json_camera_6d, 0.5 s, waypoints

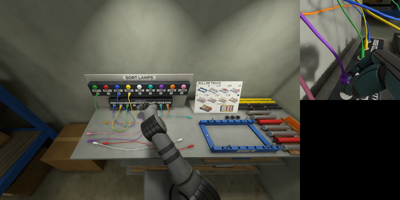R -83 73 903, 0 6 100, -100 0 0, 2, tips 11 29 105, 13 50 105, 5 37 53. Base. Head 0 42. Camera 741, 0 -75 -66
{"arm": {"position": [-0.083, 0.073, 0.903], "rotation": [0.003, 0.998, -0.062, -1.000, 0.003, -0.002], "gripper": 0.002, "thumb": [0.011, 0.029, 0.105], "index": [0.013, 0.050, 0.105], "middle": [0.005, 0.037, 0.053]}, "base": [0.000, 0.000, 0.000], "head": [0.001, 0.725]}

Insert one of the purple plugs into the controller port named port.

{"arm": {"position": [-0.085, 0.064, 0.911], "rotation": [-0.034, 0.996, -0.086, -0.999, -0.031, 0.040], "gripper": 0.000, "thumb": [0.016, 0.057, 0.092], "index": [0.018, 0.024, 0.092], "middle": [0.005, 0.037, 0.054]}, "base": [0.000, 0.000, 0.000], "head": [0.002, 0.725]}
